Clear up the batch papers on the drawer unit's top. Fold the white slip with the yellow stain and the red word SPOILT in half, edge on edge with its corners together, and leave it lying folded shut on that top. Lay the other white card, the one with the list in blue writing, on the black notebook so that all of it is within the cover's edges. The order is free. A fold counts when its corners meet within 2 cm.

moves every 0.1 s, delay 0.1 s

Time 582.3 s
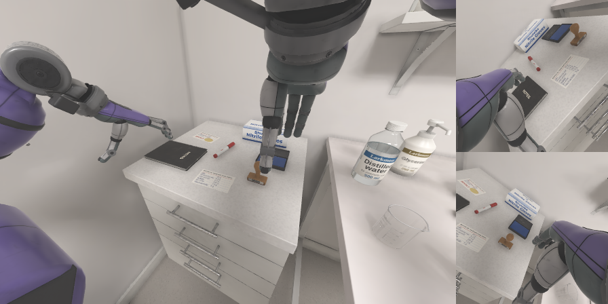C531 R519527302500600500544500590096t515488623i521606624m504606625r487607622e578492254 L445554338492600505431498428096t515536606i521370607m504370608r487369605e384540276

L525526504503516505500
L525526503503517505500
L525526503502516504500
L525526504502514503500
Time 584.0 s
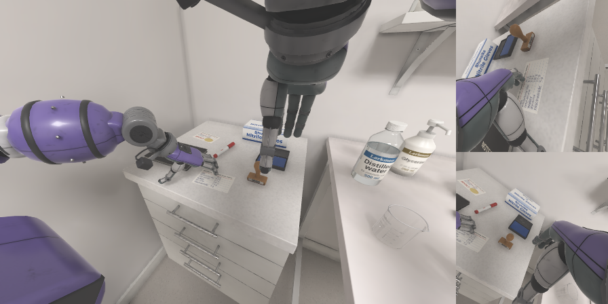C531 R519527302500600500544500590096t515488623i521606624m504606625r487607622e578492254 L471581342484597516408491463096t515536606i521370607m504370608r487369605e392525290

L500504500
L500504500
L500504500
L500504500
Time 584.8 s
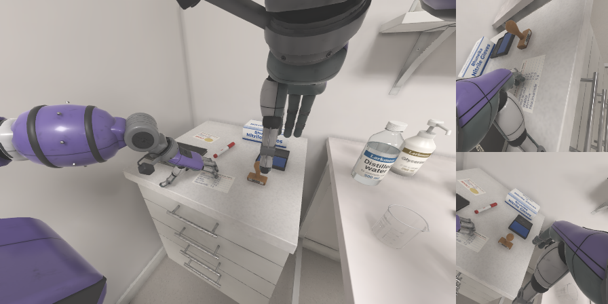C531 R519527302500600500544500590096t515488623i521606624m504606625r487607622e578492254 L471585342484598516408491463096t515536606i521370607m504370608r487369605e392525290

L500500500
L500499500
hold
hold
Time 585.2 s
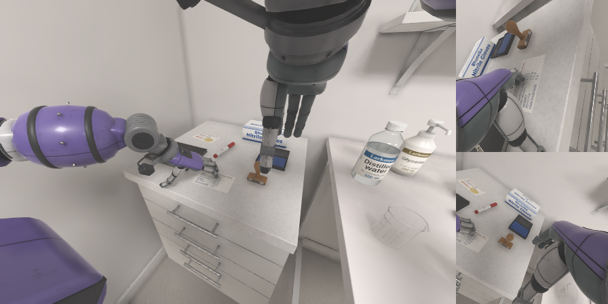C531 R519527302500600500544500590096t515488623i521606624m504606625r487607622e578492254 L471584342484598516408491463096t515536606i521370607m504370608r487369605e392525290

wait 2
L500501500
L500503499
L498503496i501501501
L495502491
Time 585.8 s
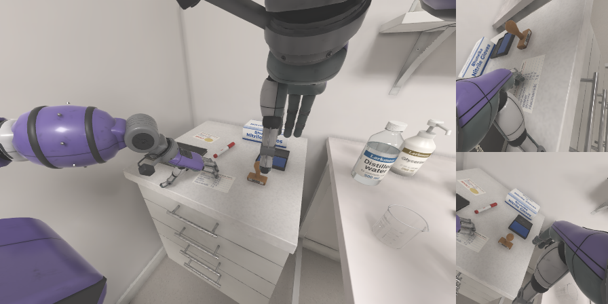C531 R519527302500600500544500590096t515488623i521606624m504606625r487607622e578492254 L470585342485598516408492463096t515536606i520369606m503369607r487369605e392526289

L491502483
L488502477m501501501
L487501475
L488501475i501502502
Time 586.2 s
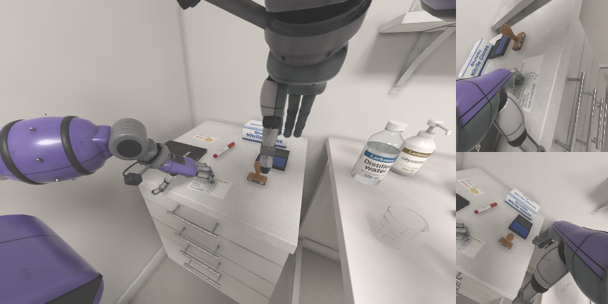C531 R519527302500600500544500590096t515488623i521606624m504606625r487607622e578492254 L466585333485598516408492463096t515536606i521369606m504369608r487369605e386535281

L488501474
L488502475i501502502
L489502479
L492502485i501503502
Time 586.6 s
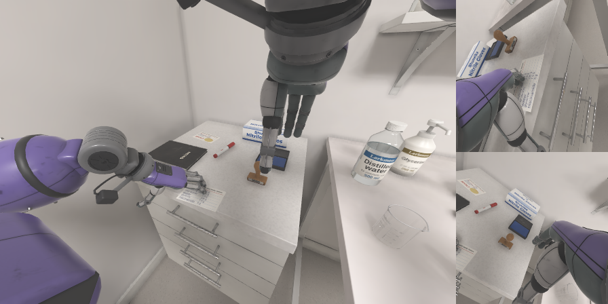C531 R519527302500600500544500590096t515488623i521606624m504606625r487607622e578492254 L461585323485598517408492463096t515536606i521369607m504369608r487369605e383548271

L496501492
hold
hold
Lm500501501
L499501500
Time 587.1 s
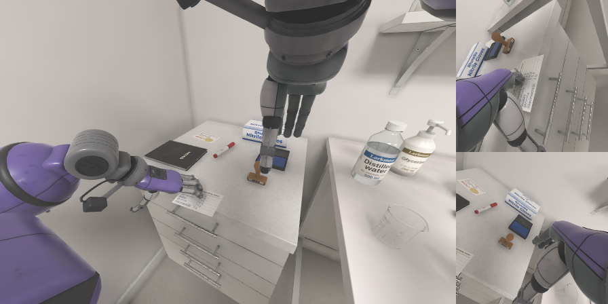C531 R519527302500600500544500590096t515488623i521606624m504606625r487607622e578492254 L460585321485598516408492463096t515536606i521370607m504369608r487369605e382550269

L499496500i501503502
L500491500
L500493500i500501500
Li499498498m500500499
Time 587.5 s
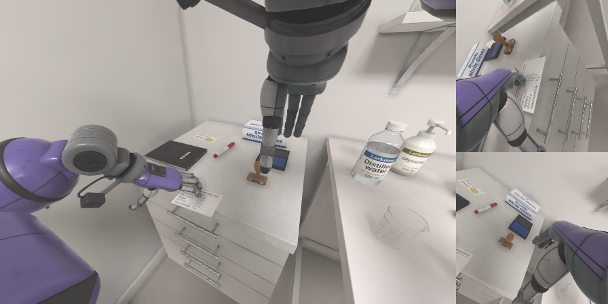C531 R519527302500600500544500590096t515488623i521606624m504606625r487607622e578492254 L460582321484597516408491463096t515536606i522373609m504370609r487369605e382549270

L500500500m500499499
hold
L501499500500500499500t500498503i500502503m500503503r500503503
L501493500501500498500t500492507i500508507m500509507r500509507
L501487500501501496500t500489510i500512510m500512510r500513510
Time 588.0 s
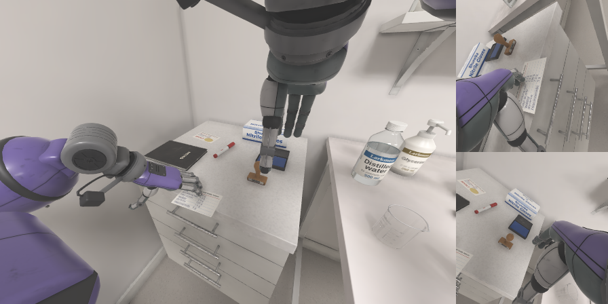C531 R519527302500600500544500590096t515488623i521606624m504606625r487607622e578492254 L460581321486598516407493463096t515534609i521373610m504373611r487372608e382549270

L502491499501501492500t500490508i500513510m500512509r500513509
L504499499502500489500t500492505i500512508m500512508r500512508
L504503499502500488500t500495503i500514508m500512508r500511507e499519480
L504504499502501488500t500496502i500514506m500512505r500511505
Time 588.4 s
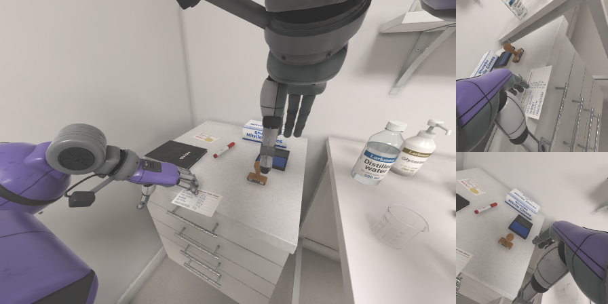C531 R519527302500600500544500590096t515488623i521606624m504606625r487607622e578492254 L462579321500598519407507464096t515522618i521389621m504388623r487388619e382556264

L504504499502501488500t500496502i500513504m500512503r500511503
L504504498502501487500t500494503i500511502m500512501r500511501
L503504498502501487500t500492504i500509500m500512500r500512500
L503504499502501488500t500490504i500511500m500511500r500512500
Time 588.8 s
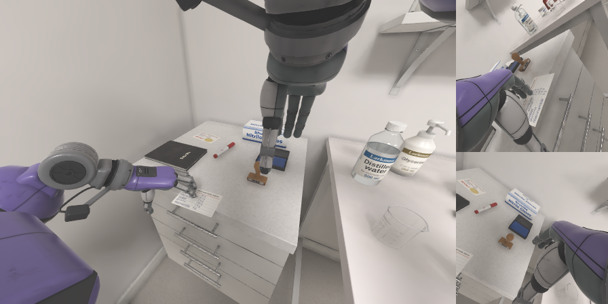C531 R519527302500600500544500590096t515488623i521606624m504606625r487607622e578492254 L465581320519596522410526466096t515516621i521405626m504404626r487403621e384565255

L504504499502500488500t500489503i500510500m500511500r500512500
L504504499502500488500t500490502i500511500m500512500r500512500
L504504499502501488500t500491501i500511500m500512500r500512500
L504504499502501487500t500489500i500511500m500512500r500512500
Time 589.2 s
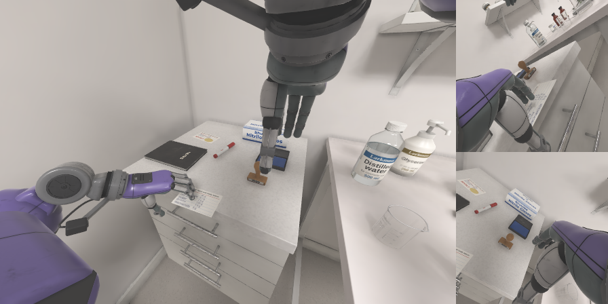C531 R519527302500600500544500590096t515488623i521606624m504606625r487607622e578492254 L467582320537590524416543468069t515503625i521419626m504419626r487418621e387573247

L504505499502501487500t500489500i500512500m500512500r500512500
L505505499502501488500t500490500i500511500m500511500r500511500
L507503502502501488500t500489500i500506500m500506500r500505500
L508502505502502488500t500489500i500504500m500504500r500504500
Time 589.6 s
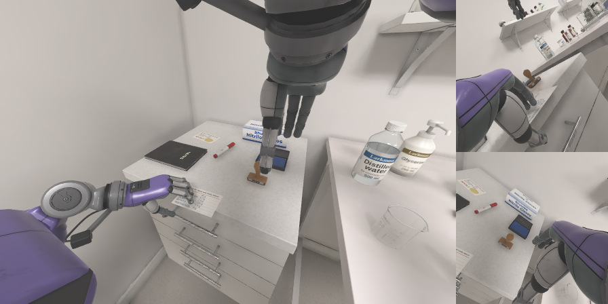C531 R519527302500600500544500590096t515488623i521606624m504606625r487607622e578492254 L470584320553580526425559470043t515490625i521432626m504432626r488431622e393582241

L510502507502502488500t500489500
L510502507503502488500t500488500
L509501506502501490500t500495499i500503499m500502499
L507500505501501493500t501487497i500508498m500504499
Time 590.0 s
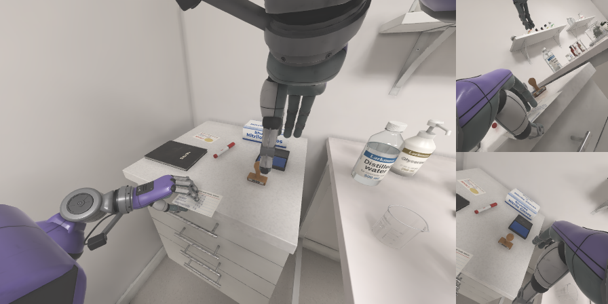C531 R519527302500600500544500590096t515488623i521606624m504606625r487607622e578492254 L475584323567569527436572475027t515477625i521434625m504434625r488433622e400590241

L503500503t500496500i500499500m499500500
L501501501500500499500t500493499i500502500m500501500
L500500500t499502501i500495501m500498500
hold
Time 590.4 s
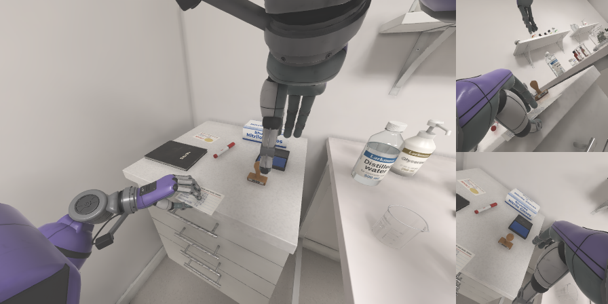C531 R519527302500600500544500590096t515488623i521606624m504606625r487607622e578492254 L476584324569567527438575475020t516471624i521436625m504435625r488433622e401591242

hold
hold
L499497500t500498500i500503500m500502500r500503500
L499494500t500496500i500505500m500504500r500505500
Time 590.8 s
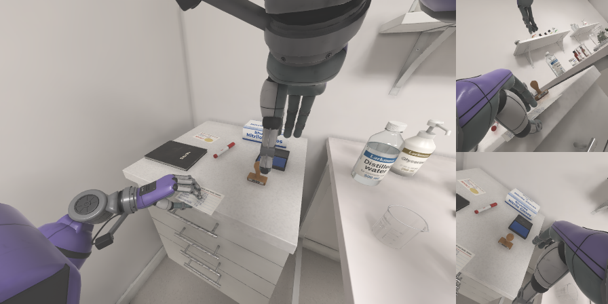C531 R519527302500600500544500590096t515488623i521606624m504606625r487607622e578492254 L476583324569567527438574475023t515472624i521434625m504434625r488434622e401591242

L499491500t500496500i500505500r500505500
L500490501t500496500i500505500m500504500r500505500
L501490502t500496500i500505500m500504500r500505500
L502490503t500495500i500506500m500504500r500505500
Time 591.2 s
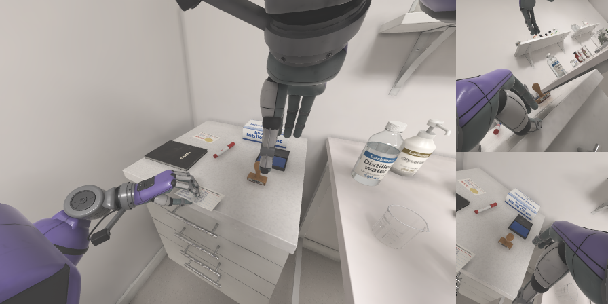C531 R519527302500600500544500590096t515488623i521606624m504606625r487607622e578492254 L476579324569567527438574475015t516470625i521440626m504439625r487440622e400589244

L502491504t499494500i500506500m500504501r500505500
L502494503t499495500i500506500m500504500r500505500
L501497501t499495500i500506500m500505500r500505500
L500499500t500494500m500506500r500504500
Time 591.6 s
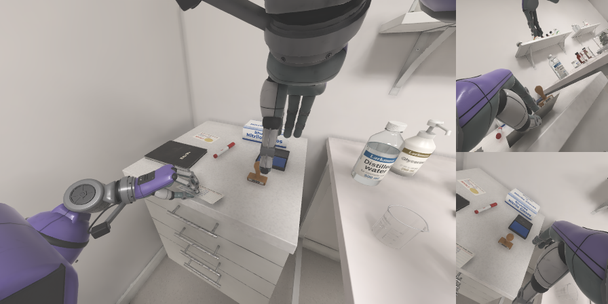C531 R519527302500600500544500590096t515488623i521606624m504606625r487607622e578492254 L476577325569567527438574475002t515463625i521447626m504445625r487447622e399588246

Lt500494500
Lt501496498i500504498m500500499r500505500
Lt501496498i500506498
hold
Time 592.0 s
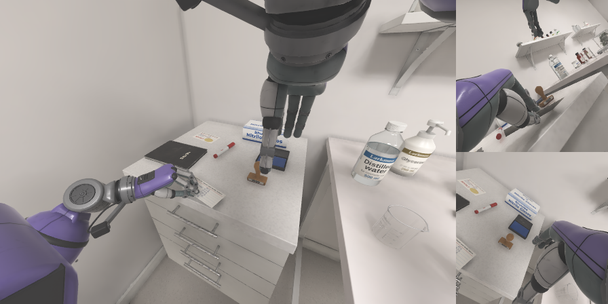C531 R519527302500600500544500590096t515488623i521606624m504606625r487607622e578492254 L476577325569567527438575475000t515462625i521448626m504447625r487451622e399588246

Li499504498r500501500
hold
L500498501
L499487504e492492508
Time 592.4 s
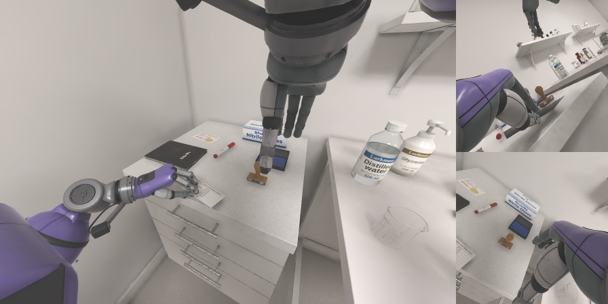C531 R519527302500600500544500590096t515488623i521606624m504606625r487607622e578492254 L476576325569567527438575475000t515462625i521448625m504446625r487452622e399588246

L497474507
L495464513500499501500
L493461520
L489469530501498500500
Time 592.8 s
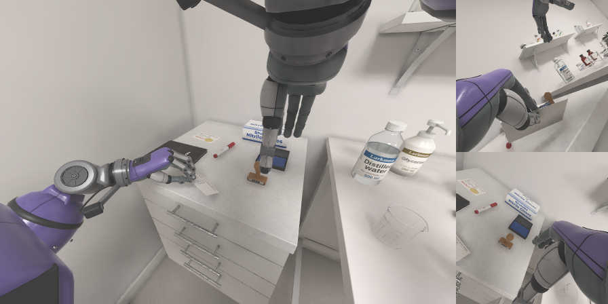C531 R519527302500600500544500590096t515488623i521606624m504606625r487607622e578492254 L474562331568567528437574475000t515462624i521449625m504446625r487452622e393581257

L485479539501497499500
L482484545500496500500
L482488547500496500500t499496498r500501499
L482493548500497500500
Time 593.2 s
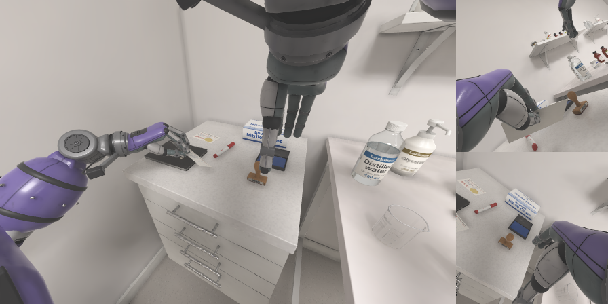C531 R519527302500600500544500590096t515488623i521606624m504606625r487607622e578492254 L467554350567567531439574472000t515462624i521449625m504446625r487452622e393573271

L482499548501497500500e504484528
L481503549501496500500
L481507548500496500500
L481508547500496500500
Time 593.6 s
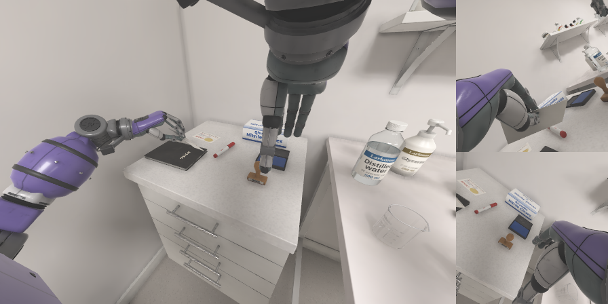C531 R519526302500600500544500590096t515488623i521606624m504606625r487607622e578491254 L459555371566567533440574469000t515462624i521449625m504446625r487452622e397567283

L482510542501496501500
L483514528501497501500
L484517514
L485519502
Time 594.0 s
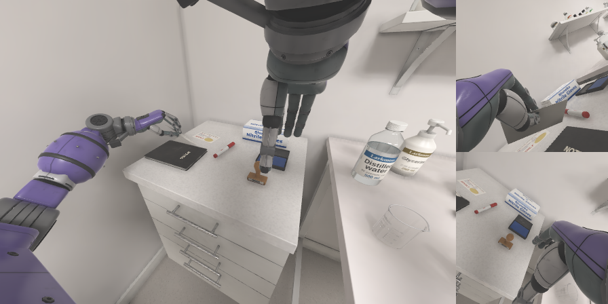C531 R519527302500600500544500590096t515488623i521606624m504606625r487607622e578491254 L451560384565567536441574468000t515462624i521449625m504446625r487452622e402566291

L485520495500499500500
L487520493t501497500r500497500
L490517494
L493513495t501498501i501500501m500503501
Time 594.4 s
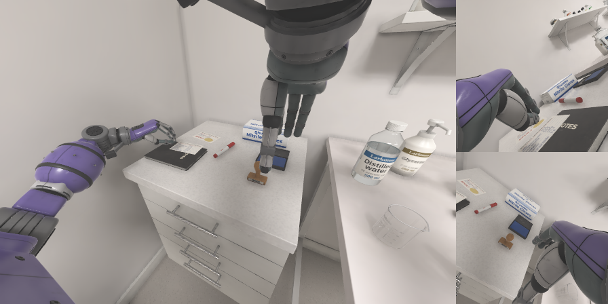C531 R519527302500600500544500590096t515488623i521606624m504606625r487607622e578492254 L445569381564567537442574468000t514460624i520450625m504446625r487451621e401569287

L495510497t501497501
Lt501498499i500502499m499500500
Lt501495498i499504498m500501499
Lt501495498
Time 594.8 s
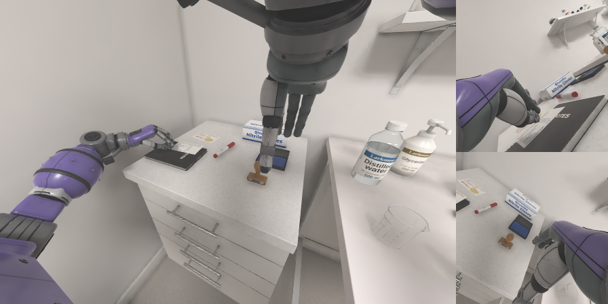C531 R519527302500600500544500590096t515488623i521606624m504606625r487607622e578492254 L444571381565567537442574467000t514459624i521449625m504448625r487450621e401570287

hold
L500500499500500501500i500502499m500500501r500498500
L500499498498498503500t499516503i501482503m499480503r498479504
L499499497495496506500t500550499i502452499m499448498r498445498e486487493
L498498496492494510500t499570488i500427484m500428485r500428485
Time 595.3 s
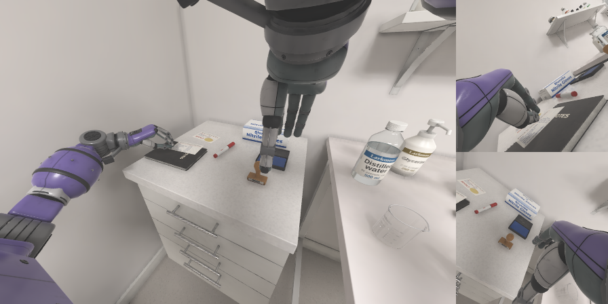C531 R519527302500600500544500590096t515488623i521606624m504606625r487607622e578491254 L444571380562570537440572465011t514465626i521440627m504438627r486438624e398568285

L498498495491493512500t500561481i499444482m501446484r500444480
L498498494491492512500t499538481m501473487r503471484
L498502494490492513500t500524481i499489491m500489492r502490492
L498498495490492512500t501507492
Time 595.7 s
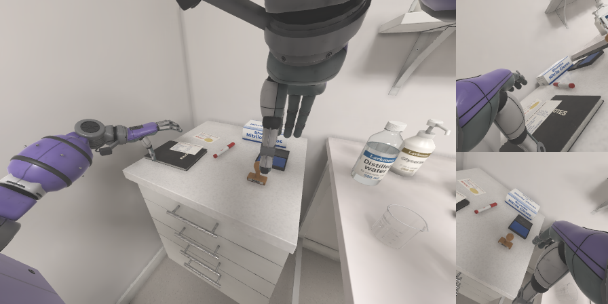C531 R519527302500600500544500590096t515488623i521606624m504606625r487607622e578492254 L442571378544584532433554449096t514534609i521375611m504374612r487371606e390556281

L499497494491493512500t501501499
L499498495493494510500t501499501
L499499497495496507500
L500499499497498503500
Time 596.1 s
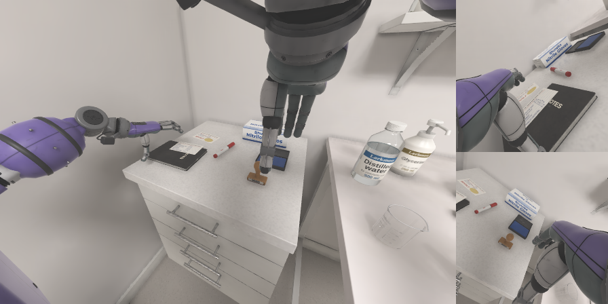C531 R519527302500600500544500590096t515488623i521606624m504606625r487607622e578492254 L441571375527593525432536436096t515537606i521371607m504370608r488369604e387545281

hold
hold
hold
Lt504497503i501499500
Lt533476511i502496498m500496500r500499500
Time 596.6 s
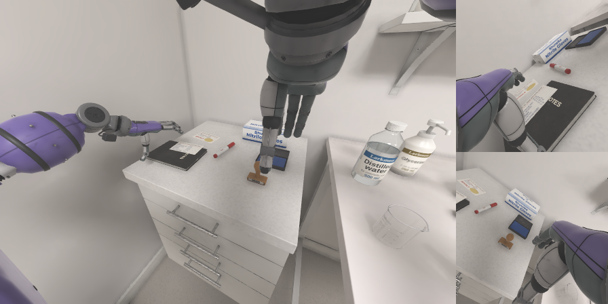C531 R519527302500600500544500590096t515488623i521606624m504606625r487607622e578492254 L441570375525594523432534435096t515536606i521371607m504370608r488369604e387544281

Lt560443506i504491494m500488500r498498500
Lt562412486i505489492m501484498r497491497
Lt528397465m501482493r496491497
Lt486412460m501490495r496490495
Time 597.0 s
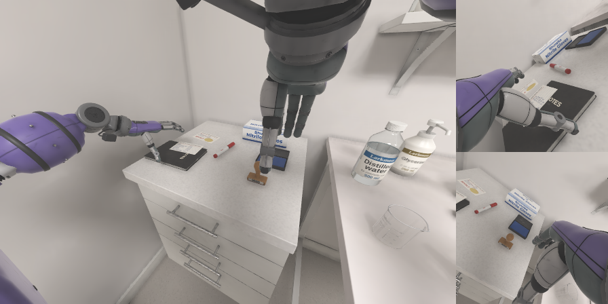C531 R519527302500600500544500590096t515488623i521606624m504606625r487607622e578492254 L441570375525594523432534435096t583468606i525360600m504355607r485363602e387544281

Lt471447475i501498498
Lt476477491m500499500r499497497
Lt491494498
L499506500t494497500
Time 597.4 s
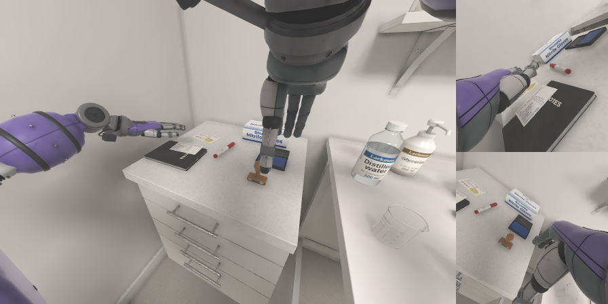C531 R519527302500600500544500590096t515488623i521606624m504606625r487607622e578492254 L441570375525594523432534435031t560398574i527357597m505346602r482355598e387544281

L499516500m500499499
L500527500m500499498
L500535501
L500535500501500501500e502514498
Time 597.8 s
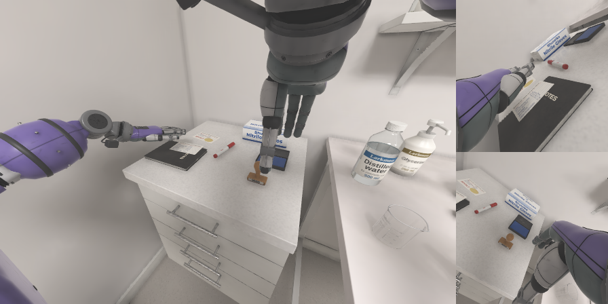C531 R519527302500600500544500590096t515488623i521606624m504606625r487607622e578492254 L441579375525594523432534435029t556396574i527357597m505346602r482355597e388549281

L500528500m500499498e501510497
L500518500
hold
hold
